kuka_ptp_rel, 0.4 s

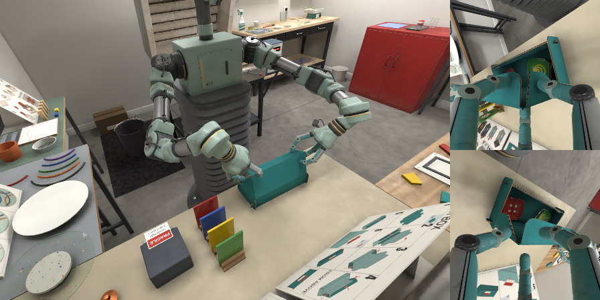R joints 58 25 -33 82 129 -132 4, 552 -119 1026, -8 54 -84, 6 84 54, 48, tips 0 -32 147, 28 16 147, -28 16 147. L joints 72 27 -68 59 147 -112 -16, 556 111 989, -31 -59 -75, -22 81 -55, 43, tips 0 29 145, 29 -16 146, -23 -13 145. Torso joints 434. Base. Camera 994 -408 1549, -71 33 -63, 47 88 -7

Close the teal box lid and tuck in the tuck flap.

R: PTP_REL {A1 0.12, A2 -0.22, A3 -0.05, A4 -3.36, A5 1.54, A6 -0.01, A7 -1.55}
L: PTP_REL {A1 -0.01, A2 0.07, A3 0.00, A4 0.18, A5 -0.02, A6 0.06, A7 0.06}
L: GRIP(43.9)
L: SET_thumb({thumb_x 0.0, thumb_y 1.6, thumb_z 1.6})
L: SET_index({index_x 2.4, index_y -1.3, index_z 1.0})
L: SET_middle({middle_x -2.5, middle_y -0.9, middle_z 1.4})
